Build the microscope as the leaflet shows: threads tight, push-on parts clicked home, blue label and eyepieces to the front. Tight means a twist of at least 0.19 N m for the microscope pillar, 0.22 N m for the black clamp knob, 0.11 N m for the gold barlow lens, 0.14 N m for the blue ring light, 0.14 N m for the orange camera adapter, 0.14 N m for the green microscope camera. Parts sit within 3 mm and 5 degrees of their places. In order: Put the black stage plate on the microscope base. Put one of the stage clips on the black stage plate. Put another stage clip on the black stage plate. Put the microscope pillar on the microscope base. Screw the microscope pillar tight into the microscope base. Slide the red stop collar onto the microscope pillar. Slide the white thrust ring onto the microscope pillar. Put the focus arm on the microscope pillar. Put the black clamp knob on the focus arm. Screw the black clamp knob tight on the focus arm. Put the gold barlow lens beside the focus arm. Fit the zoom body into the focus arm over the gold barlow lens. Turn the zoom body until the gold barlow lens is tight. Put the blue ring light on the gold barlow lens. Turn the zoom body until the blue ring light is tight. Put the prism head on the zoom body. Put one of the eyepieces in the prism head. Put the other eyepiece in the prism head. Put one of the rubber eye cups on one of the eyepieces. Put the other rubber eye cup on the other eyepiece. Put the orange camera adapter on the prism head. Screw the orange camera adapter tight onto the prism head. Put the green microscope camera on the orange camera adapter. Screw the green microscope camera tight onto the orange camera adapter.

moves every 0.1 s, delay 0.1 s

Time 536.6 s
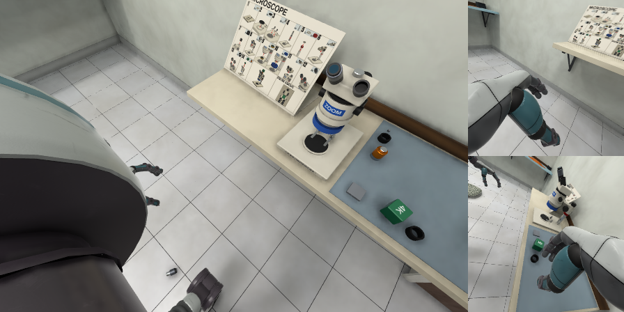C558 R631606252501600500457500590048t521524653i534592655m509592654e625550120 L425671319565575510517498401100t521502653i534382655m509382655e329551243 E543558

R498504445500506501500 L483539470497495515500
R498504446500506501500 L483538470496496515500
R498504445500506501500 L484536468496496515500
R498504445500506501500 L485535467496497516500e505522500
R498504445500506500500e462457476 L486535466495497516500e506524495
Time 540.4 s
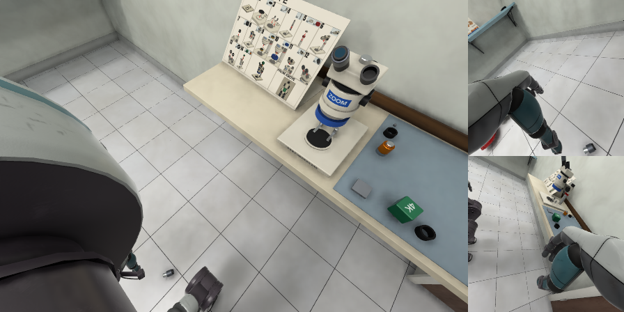C558 R626613188500600500480500598048t521524653i534592655m509592654e582500084 L399724272500600500536500407084t521514652i522372653m508446593e338580234 E543558

R500520500e501518502 L500520500e502518501
R500518500e500518502 L500518500e502517501
R500519500500500501500e500518502 L499518500499500501500e502517500
R500521500e500519502 L499520500e502519500
R500524500e501521502 L500523500500500500500e503521501
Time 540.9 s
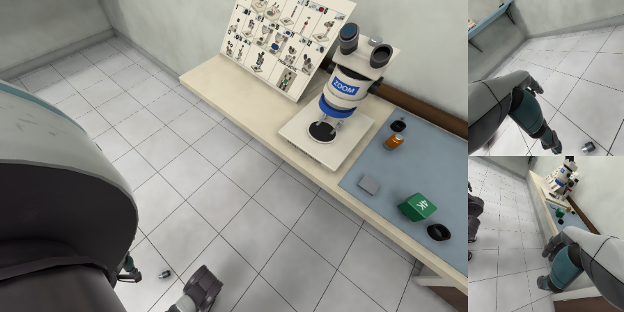C558 R625613187499600500480500598048t521524653i534592655m509592654e581498083 L397723270499600499536499407084t521514652i522372653m508446593e337578232 E543558

R500522500e500520501 L500522500e503520501
R500520500e499518501 L500520501e503518501
R500519500e499517502 L500519500e502517501
R500521500e499519502 L500521500e503519501
R500523500e500520502 L500523500e504520500
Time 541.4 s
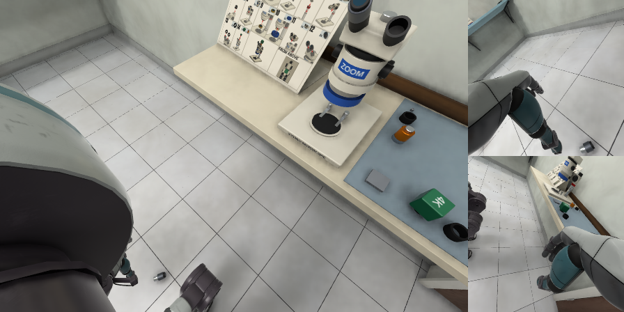C558 R622613184499600500480500598048t521524653i534592655m509592654e579497081 L395723268499600499536500407084t521514652i522372653m508446593e336576231 E543558

R500522501e500519502 L500522500e504519500
R500520501e499518502 L501520500e503518501
R500519500e498519502 L501519500e502517502
R500520500e498520502 L500520500e503518501
R500522500e499520502 L500522500e504519501
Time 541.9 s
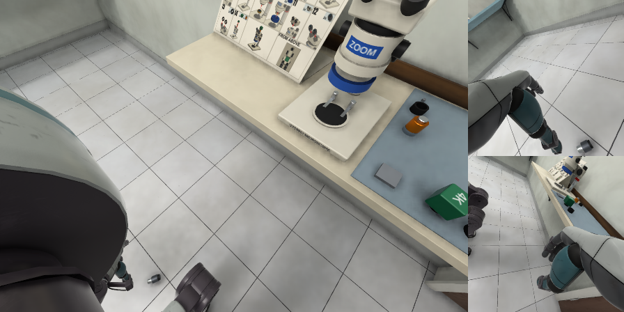C558 R620612182499600500480500598048t521524653i534592655m509592654e576495080 L392722265499600499536500407084t521514652i522372653m508446593e335574228 E543558

R500521500e499519502 L500521500e504518501
R501519500e498518502 L500518500e503516501
R500519500e497519502 L500519500e503517501
R500520500e497520502 L500520501e503518502
R500520500e497520502 L500520501e503518502
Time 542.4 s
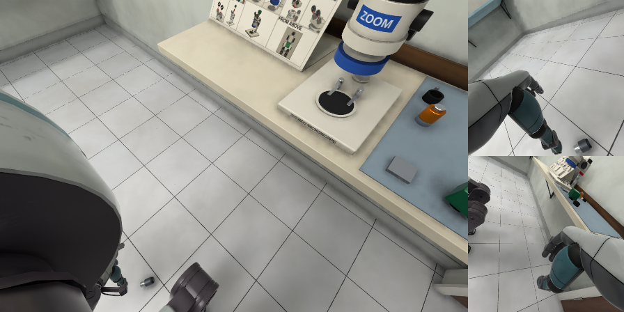C558 R617610179499600500480500598048t521524653i534592655m509592654e572493078 L389720262499600499536500407084t521514652i522372653m508446593e334571226 E543558

R500520500e497520502 L501520501e504518502
R500520500e496521502 L501520500e504518501
R500520500e495522502 L501521500e504518501
R500521500e495523502 L501522500e504519501
R500520500500500499500e494523501 L501521501e504519502
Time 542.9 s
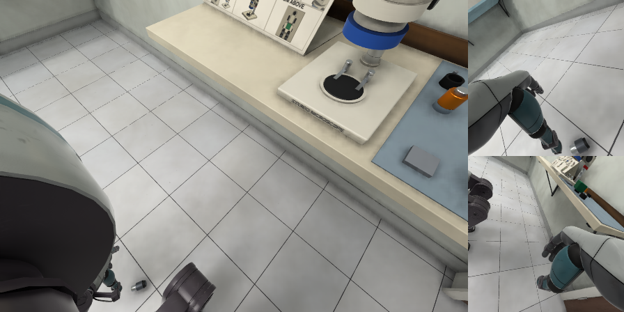C558 R614607175499600500480500598048t521524653i534592655m509592654e567490076 L386717259499600499536499407084t521514652i522372653m508446593e333567223 E543558

R500518500e494522501 L500518501e503516501
R500514500e494519501 L500515501e502513501
R500510500e495515500 L500511500e502509500
R500506499e497510499 L500507500
Re499505499 L500503500501500499500
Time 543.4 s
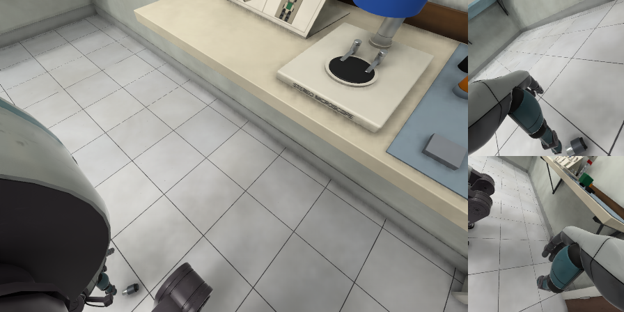C558 R611603173500600500480500598048t521524653i534592655m509592654e561490073 L384714257499600499536500407084t521514652i522372653m508446593e332564221 E543558

R500501500
hold
hold
hold
hold
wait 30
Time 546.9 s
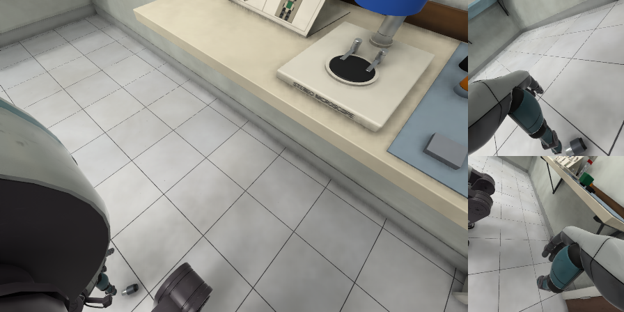C558 R611603173500600500480500598048t521524653i534592655m509592654e561491073 L384714257500600500536500407084t521514652i522372653m508446593e333564221 E543558

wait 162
L502505496t500494502i499502501
L504511492t500490501i499505501
L506513490500499501500t500488501i500508501
L506513490t500489500i500509501
L505513490t500490500i500510500
L504513491500499500500t500490500i500510500
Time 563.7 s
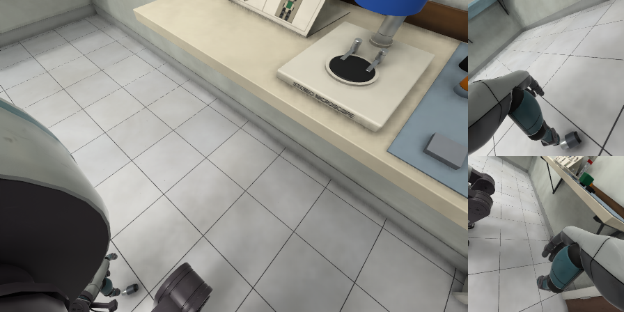C558 R611603173500600500480500598048t521524653i534592655m509592654e561491073 L386720253500600500537500407066t522501653i521381655m508446593e335570217 E543558

L505513491t500489500i500510500
L506512491t500489500i500510500
L505512491499499500500t500490500i500510500
L505511492t500490500i500510500
L503507494t500502500i500501500
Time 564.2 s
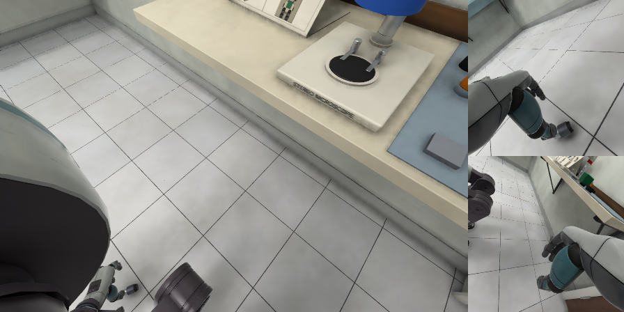C558 R611603173500600500480500598048t521524653i534592655m509592654e561491073 L389726248500600500538500408042t521484653i521398655m508446593e339576213 E543558

Lt500497500i500505500m500500498
L500501500t500501500i500502500m500499500
Lt500496500i500505500
L500500500t500499500i500502500m500500501
Lt500492499i501509499m500500498
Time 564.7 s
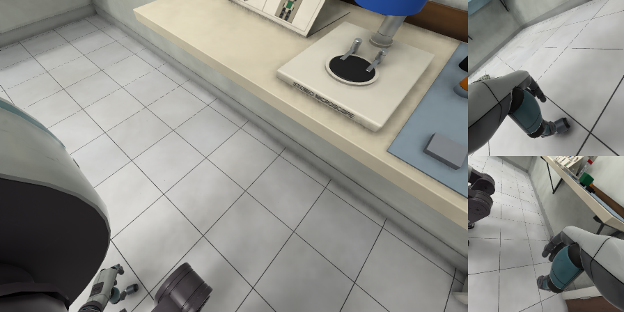C558 R611603173500600500480500598048t521524653i534592655m509592654e561491073 L390728247500600500538500408035t521481653i522404655m508445593e341578212 E543558

L500501499t500499500i500502500m501500500
L502505495t500498500i500502500m500500501
L504509491t500501500i499497500m500500501
L505511490
L504512490
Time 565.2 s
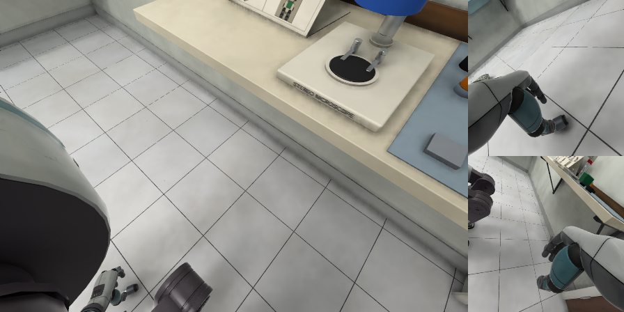C558 R611603173500600500480500598048t521524653i534592655m509592654e561491073 L391730245500600500538500408029t521477653i522408655m509446593e342579210 E543558

L503512491
L502512493
L502512496
L501512497
L501512499
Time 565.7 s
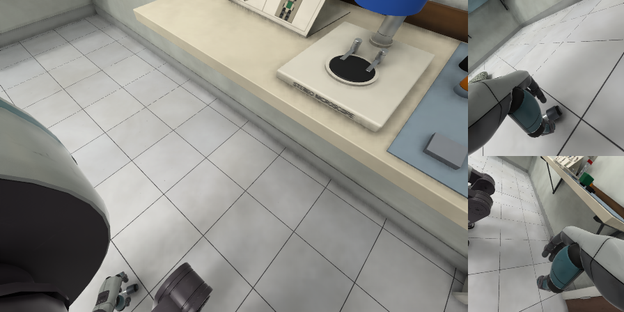C558 R611603173500600500480500598048t521524653i534592655m509592654e561491073 L392737241500600500538500408030t521477653i522407654m509446593e346585208 E543558

L500512500
L500509501
L499507500
L500505500
L500504500
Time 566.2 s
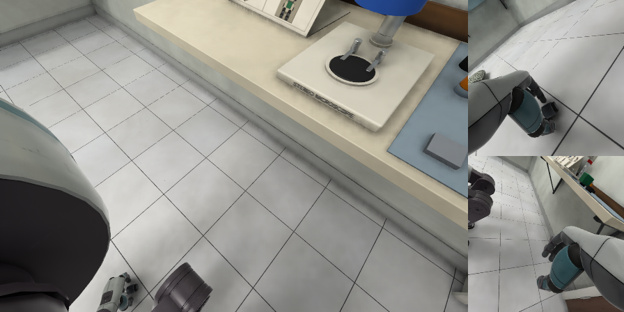C558 R611603173500600500480500598048t521524653i534592655m509592654e561491073 L392743240500600500538500408030t521477653i522407654m509446593e348589208 E543558

hold
L500501500
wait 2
Lt500497500i500503500
Lt500495500i501504500
hold
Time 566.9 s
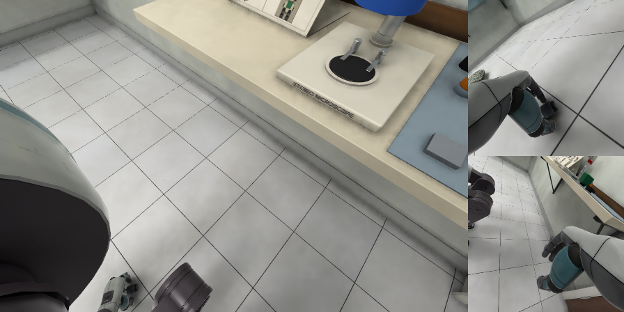C558 R611603173500600500480500598048t521524653i534592655m509592654e561491073 L392744240500600500538500408029t522476653i522407654m509446593e349590208 E543558

Lt500496500i501504500
Lt500497500i500504500
Lt500497500i500504500
Lt500497500i500505500
Lt499497500i500505500
Lt500497500i501505500
Lt500496500i501506500
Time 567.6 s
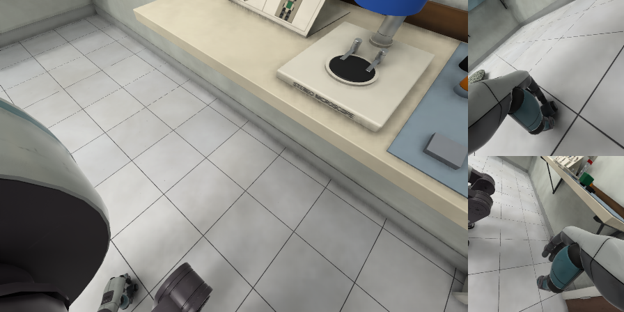C558 R611603173500600500480500598048t521524653i534592655m509592654e561491073 L392744240500600500538500408019t522469653i522413655m509446593e349590208 E543558

Li501506500
Lt500496500i501507500
Lt500501500i501507499
Lt500498499
Lt501489497i502513496m500500497
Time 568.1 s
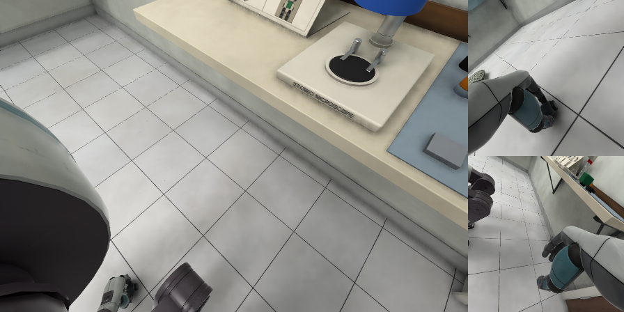C558 R611603173500600500480500598048t521524653i534592655m509592654e561491073 L392743240499600500538500408014t522466653i523416656m509446593e349589208 E543558

Lt502480494i503519494m500501496
Lt502478494i503521494m500500496
Lt502479494i503520494m500500496
Lm500500496
Lm500500496
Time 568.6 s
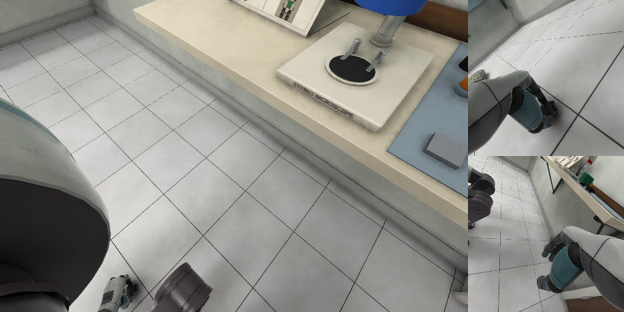C558 R611603173500600500480500598048t521524653i534592655m509592654e561491073 L392744240500600500538500408011t521465653i523419655m509446588e349590208 E543558

Lm500500496
L500500500
L500499500m500500496
L500497500
L500493500
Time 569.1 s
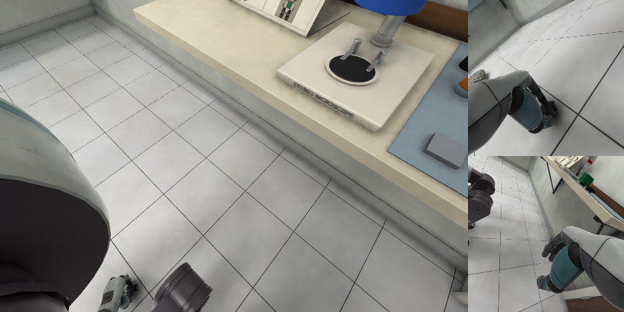C558 R611603173500600500480500598048t521524653i534592655m509592654e561491073 L392743240500600500538500408011t521465653i524419655m509446582e349589208 E543558

L500488500m500499498
L500483500
L500480501
L499479503
L497478507
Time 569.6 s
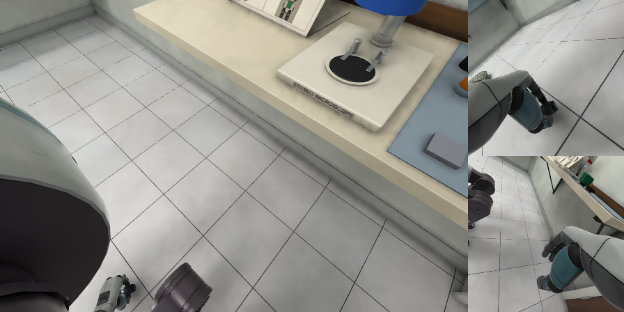C558 R611603173500600500480500598048t521524653i534592655m509592654e561491073 L392736240500600499538500408012t521465653i524419655m509445579e346584207 E543558

L495477512e487482510
L494476516e486482514
L493476519
L493476518
L493477519
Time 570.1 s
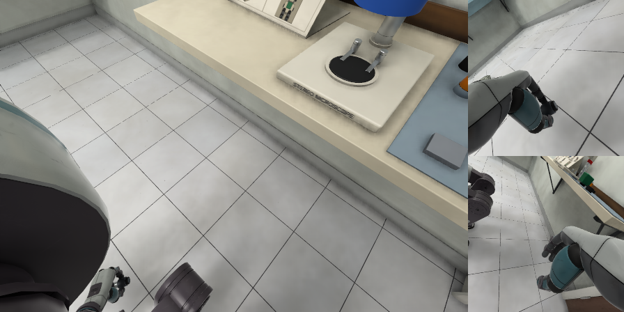C558 R611604173500600500480500598048t521524653i534592655m509592654e561491073 L390724247500600499538500408012t521465653i524419655m509445579e339574212 E543558

L495483514501500500500
L498491507
L499497503
hold
hold
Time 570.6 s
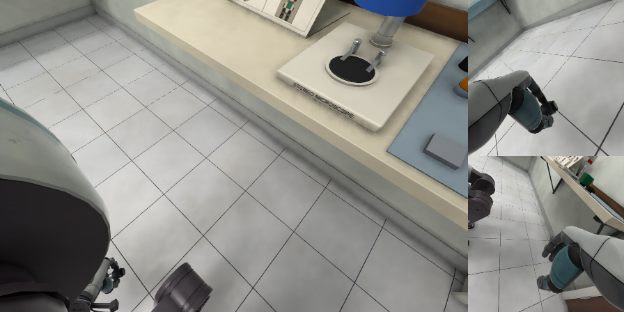C558 R611604173500600500480500598048t521524653i534592655m509592654e561491073 L388716253500600500539500408012t521464653i524419655m509445579e335568217 E543558

Lt504479494
hold
R500499500 L500499500
R500496500e499499498 L500496500e499497499
R500492500e499496497 L500492500e499493498
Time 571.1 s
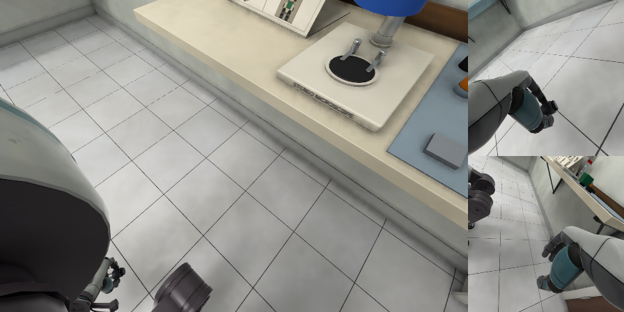C558 R611603173500600500480500598048t521524653i534592655m509592654e561491073 L388716253500600500539500408012t523465653i524419655m509445579e335568216 E543558

R500488500e499492496 L501489500e499490496
R499484500e500488496 L501485500e498487496
R500480500e500485495 L500481500e497483496
R500477499e499483495 L500477500e496480496
R500476500501500500500e498482495 L500476500500500499500e495479497
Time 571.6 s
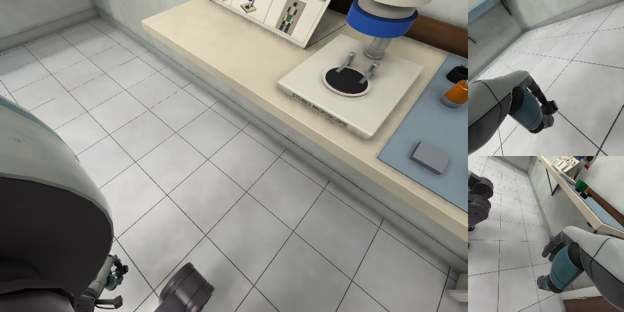C558 R613603175500600500480500598048t521524653i534592655m509592654e563495073 L390717256500600500539500408012t523464653i524419655m509445579e336571217 E543558

R500478500e500483496 L500478501e496481497
R500481500e502483496 L501481501e497484497
R500481500e503483496 L501481501e497484497
R500478500e502481496 L500478500e497482497
R500477500e502480496 L500478500e497481497
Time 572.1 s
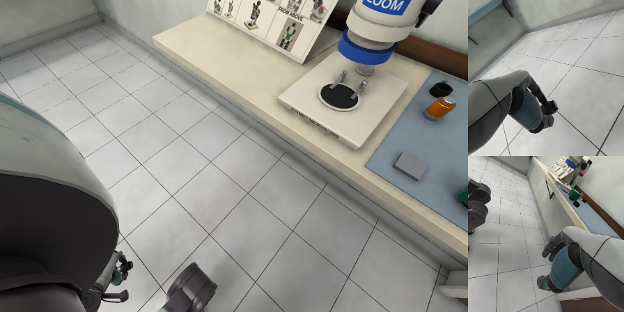C558 R616604178500600501480499598048t521524653i534592655m509592654e566498074 L393718259501600500539500408012t523464653i524419655m509445579e337573218 E543558

R500478500e503480497 L500478500e497482497
R500479500e502480497 L500478500e497482498
R500480500e502481497 L500479500e497483498
R500481500e502482497 L500481500e498484498
R500481500e502482497 L500481500e498484498
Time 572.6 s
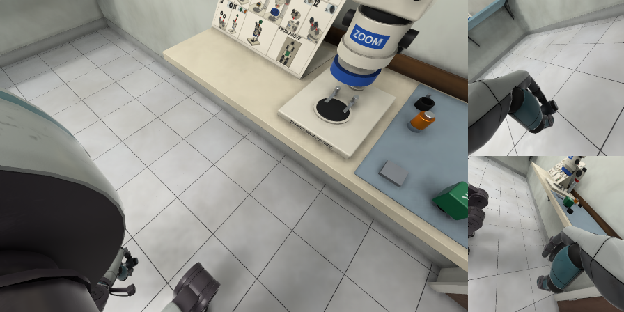C558 R619606181500600501480499598048t521524653i534592655m509592654e570501076 L396720262501600500539500408012t523464653i524419655m509445579e338577220 E543558

R500479501e502482498 L500479500e497482498
R501479501e501482498 L500479500e497482498
R500482500e501484498 L500482500e498485499
R500483500e501484498 L500483500e498485499
R500484500e502484498 L500483500e498485499
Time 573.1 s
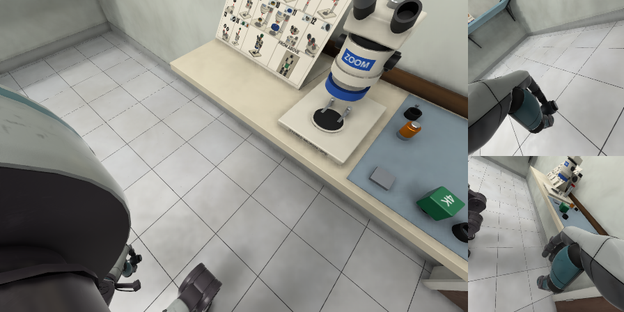C558 R622608184500600501480499598048t521524653i534592655m509592654e573504077 L399721265501600500539500408012t523464653i524419655m509445579e339579222 E543558

R501481500e501483498 L500481500e498483499
R500480500e501483498 L500480500e498483499
R500480500e501482498 L500479500e498482499
R500480500e501481498 L500479500e498482499
R500479500e501481499 L500479500e498482499
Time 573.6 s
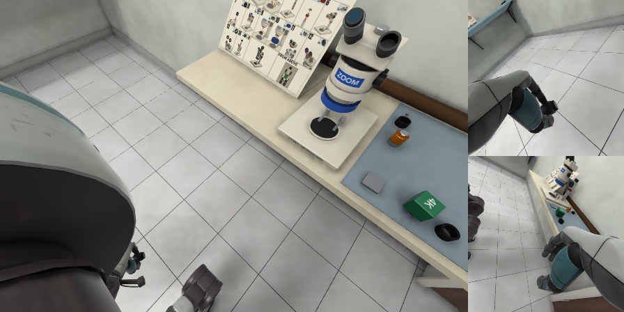C558 R624609186500600501480499598048t521524653i534592655m509592654e576506078 L401722267501600500539500408012t523464653i524419655m509445579e340581224 E543558

R500479500e500481499 L500480500e498482499
R500480500e500482499 L500480499e498483499
R500481500e500484499 L500481499e498483500
R500481501e500484498 L500480500e498483500
R500481501e501483499 L500480500e498482500
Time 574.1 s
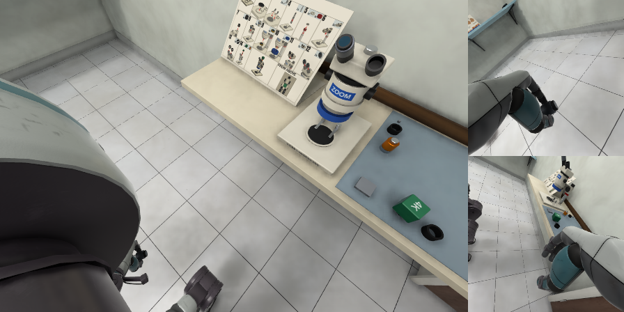C558 R626609188500600501480499598048t521524653i534592655m509592654e578507079 L403722269501600500539500408012t523464653i524419655m509445579e340582225 E543558

R500480500e501482499 L499480500e498482500
R500479500e501481499 L499479500e498481500
R500480500e502480499 L499480500e498482500
R500484500e503481500 L500483499e499484499
R500488499499500500500e503485500 L500487499500500501500e500488499
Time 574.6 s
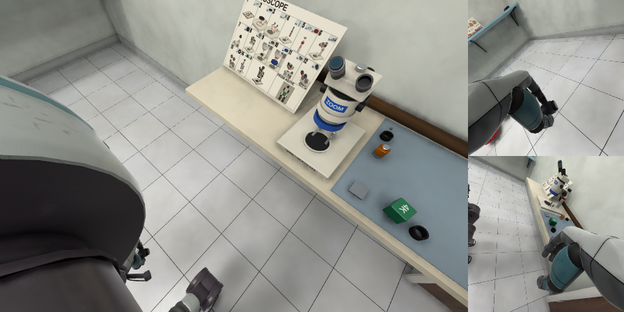C558 R628610190500600501480499598048t521524653i534592655m509592654e580509081 L404723271501600500539500408012t523464653i524419655m509445579e341584227 E543558

R500492499e502488501 L499490499
R500495500 L499494500
R500498500 L499498500
hold
hold
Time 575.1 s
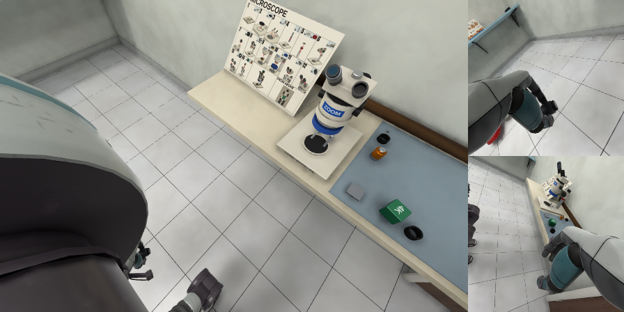C558 R629611191500600500480500598048t521524653i534592655m509592654e582508082 L405724271500600500539500408012t523464653i524419655m509445579e341584227 E543558

hold
E492497
E469490
E436479
E403468
E380460
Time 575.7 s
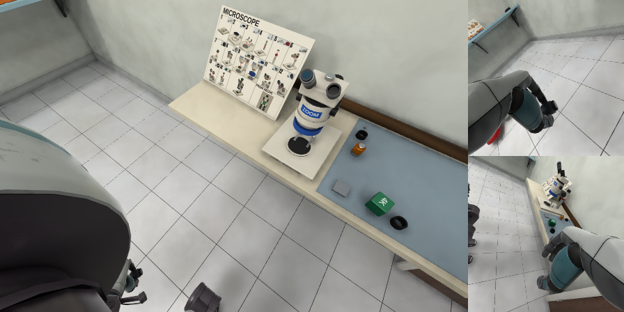C555 R633612211500600500465500594048t521524653i534592655m509592654e604509096 L400725255500600500553500415012t523464653i524419655m509445579e344585202 E534555

E373458
E384462
E411471
E446482
Lt502479494i503519494
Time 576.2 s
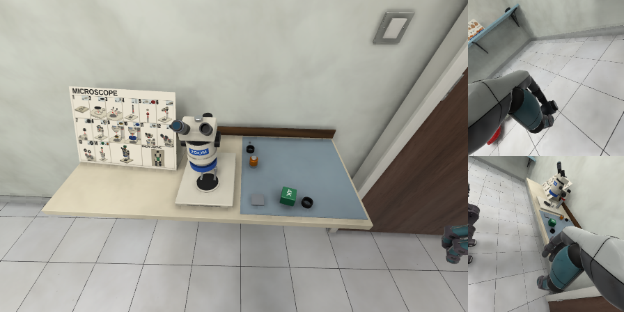C544 R621616289500600500419500558048t521524653i534592655m509592654e662513177 L403729194500600500591500459012t523464653i524419655m509445579e387589119 E500544

hold
hold
hold
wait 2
L502492519503500498500
R499500501500501500500 L504484538506500497500
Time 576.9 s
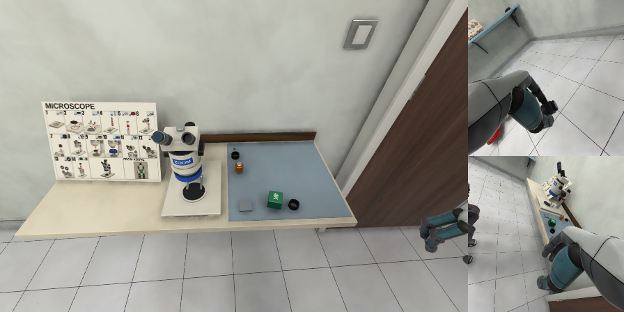C543 R618616295500600500415500553048t521524653i534592655m509592654e665513186 L405729189500600500593500464012t522464653i524419655m509445579e393589113 E497543

R492498509500503500500 L505480546508501497500
R486496516500505500500 L505481545508501497500
R483496520500507500500 L504481545508500497500
R483496520500508500500 L504481545508500497500
R483495520500507500500 L504481545508501497500
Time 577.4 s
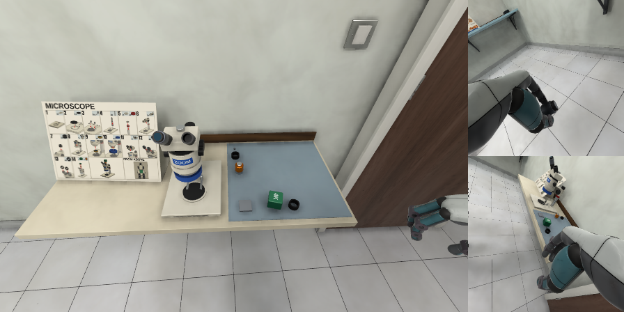C543 R612615302500600500420500560048t521524653i534592655m509592654e666513191 L408719214506599514593500464012t522464653i524419655m509445579e390592116 E497543

R482495520501507500500 L504481544508501497500
R483495520501507500500 L505482544508500497500
R483495520501507501500 L505482544508500496500
R483495520501507501500 L506481544508501496500
R482496520500507500500 L507479543508501497500e499515512
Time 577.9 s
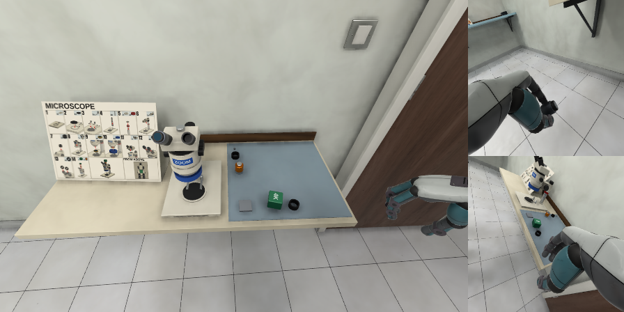C543 R603612313500600500429500571048t521524653i534592655m509592654e668515201 L411708239512595528593499463012t522464653i524419655m509445579e386599123 E497543

R483496520500508500500 L509478542509501496500
R483495520501508500500 L512477540510501496500
R483495520501507500500 L515475538511501496500
R483495520501507500500 L518474535511501495500
R484496520500507500500 L521473532511502494500
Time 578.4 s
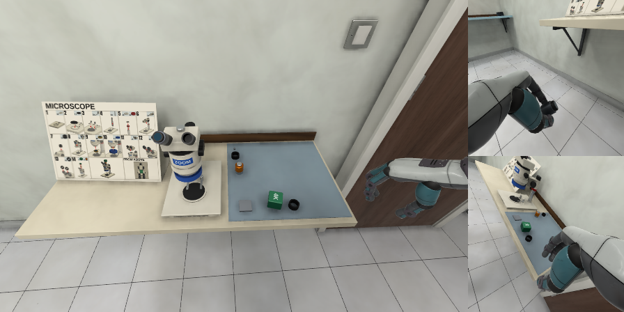C543 R593610324500600500440500580048t521524653i534592655m509592654e670522212 L417696262519588544592500461012t522464653i524419655m509445579e387608129 E497543

R483496519500507500500 L523472530512502494500
R483496519501507500500 L525471527512502494500e516513501
R483495520501507500500 L527470524512502494500e518512499
R482495519500507499500 L529469521513502494500
R482496519500508499500 L531469519513502494500
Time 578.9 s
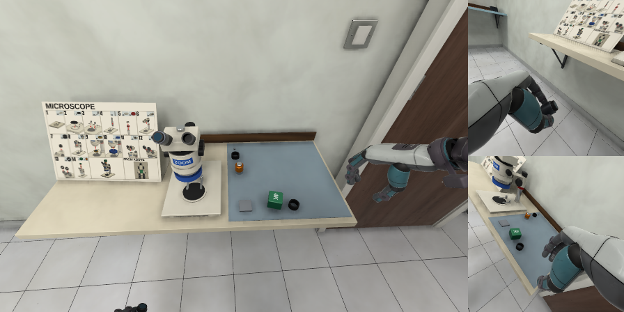C543 R584608335499600500451500587048t521524653i534592655m509592654e671535224 L431680277529574560591499458012t522464653i524419655m509445579e392615131 E497543

R481497519501508500500 L532470517513502493500
R480496518501508500500 L532470517513502493500
R479497516500509500500 L532470517513502493500
R479498516500509500500 L532470517513502494500e527514501
R478498516501509499500 L532470517513503494500e528514501
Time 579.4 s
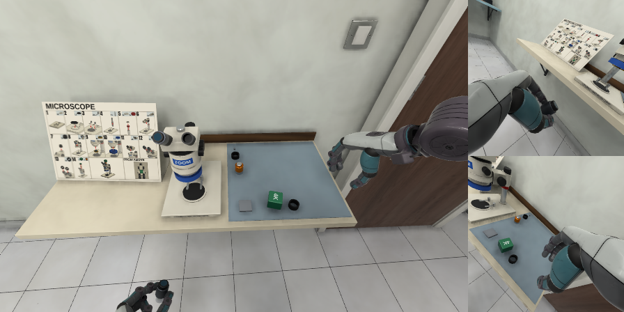C543 R574606344499600499466500594048t521524653i534592655m509592654e668551240 L449662288538555574589499455012t522464653i524419655m509445579e404622131 E497543

R478499515501510499500e487525533 L532470518512503493500e528516505
R477500513500510499500 L532472520512502493500e528518509
R476499513500510500500 L532473522512502494500e528520513
R475501512500510500500 L532476525511503494500e529523518
R475501511500511499500 L532478528510502494500e529524523
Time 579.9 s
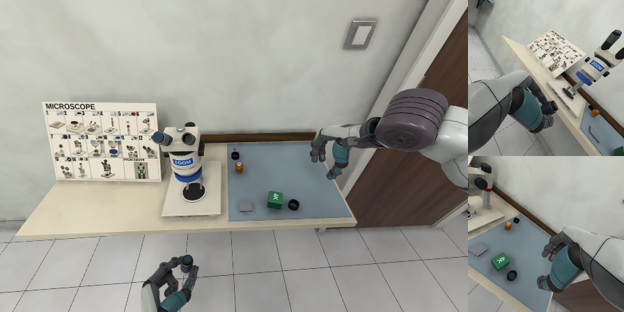C543 R561606352499600500484500599048t521524653i534592655m509592654e661565257 L467646299546533583587499452012t522464653i524419655m509445579e420632135 E497543

R475501510500511499500 L530481530509502495500e515526533
R475501509500511499500 L529483530508502496500e503526540
R474502508500511499500 L527487531507502496500e496526546
R474502508501511499500 L526488533506502496500e497525549
R474503507500511499500 L526491535505502497500e496523554
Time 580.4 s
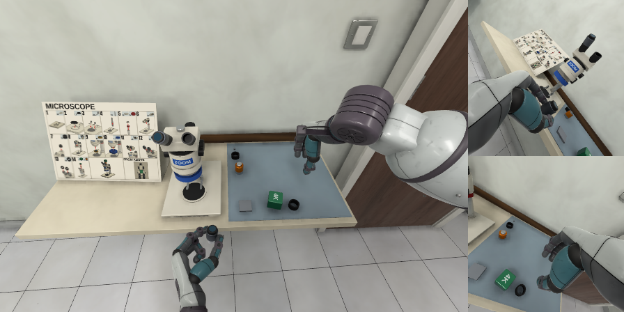C543 R548606357499600500505500600048t521524653i534592655m509592654e648577276 L483636315550516585586499449012t522464653i524419655m509445579e428646154 E497543

R474502507500512499500 L525492536504501497500e494521557
R474502507500512499500 L524494537504501498500e491518561
R473503507500511500500 L524495537503501498500e497515557
R474503507500511500500 L524494537503501498500e498512558
R475503506500512499500 L525493537503501497500e495508562
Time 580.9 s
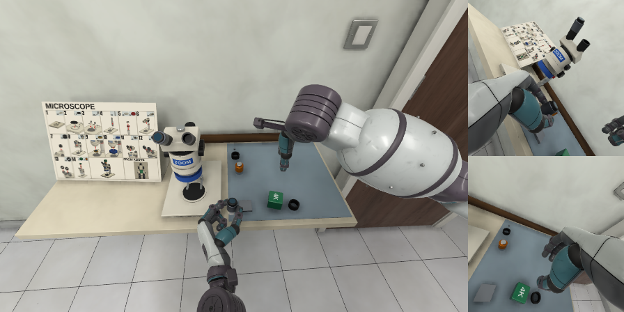C543 R534607361499600500527500596048t521524653i534592655m509592654e632585292 L497632335552507585586499448012t522464653i524419655m509445579e427656184 E497543

R474502507500512499500e467503527 L524494537503502498500e497505559
R473502507500511499500e471493527 L524495536503502498500e501502556
R475503507500511499500e473488526 L522499533503501498500e501500551
R477504507501511500500e476486524 L519502529e499498547
R482509505501509500500e483486518 L515506524t504479494i502518495e496496540
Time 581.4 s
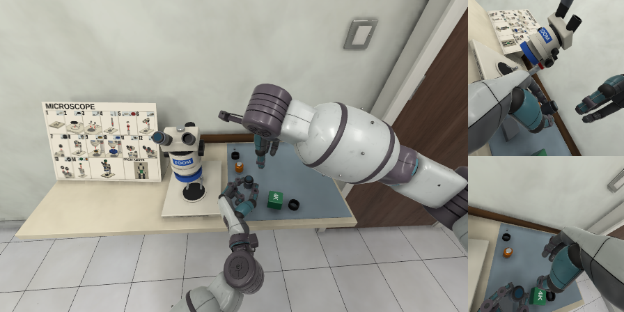C543 R521609365500600500547500588048t521524653i534592655m509592654e615585306 L510629354553499585585499447012t522464653i524419655m509445579e427659215 E497543

R488513503500505500500e491487511 L513508520500501500500e501496529
R494514502500502500500e499487506 L512509518e507498518
R499514500e504486503 L511509516e510500513
R501509500e505487502 L507506510
R500504500e504490501 L503502504
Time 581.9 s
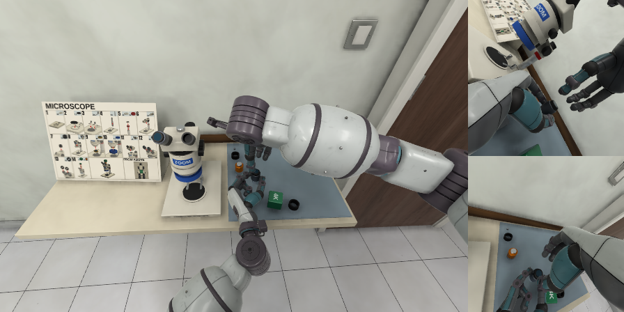C543 R516616366500600500553500584048t521524653i534592655m509592654e610578312 L516634365554498584584499446012t523464653i523419655m509445579e429658229 E497543

Re502494501 L500501501
L499500500
hold
Lt502479494i503519495
R501501500
